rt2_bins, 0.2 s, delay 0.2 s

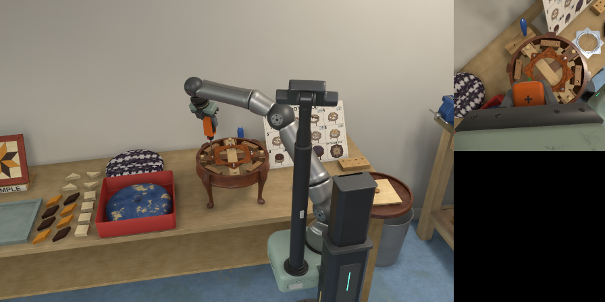R 497 370 366, 32 -27 -91, -64 -77 0, 42. Base. Camera -1094 515 1224, 84 -11 -53, -16 -99 -5

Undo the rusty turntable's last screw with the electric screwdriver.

0 128 128 123 128 128 128 181 128 128 128
